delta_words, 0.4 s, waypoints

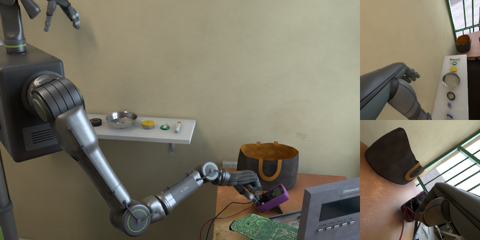R 293 823 1219, 54 83 -12, 77 -43 47, 0, tips 17 49 149, 19 63 150, 7 52 81, -12 48 72, -25 47 65. L -510 228 1634, 0 100 0, -80 0 -60, 114, tips 18 13 147, 25 -124 148, 5 -124 149, -15 -125 145, -33 -123 122. Camera 889, 0 38 93, 100 0 0

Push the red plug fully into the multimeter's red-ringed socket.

R right 1 down 6 tipnear 1 ccw 1t500508497i501491497m500501497r500501498l500501498 L right 0 tipaway 0
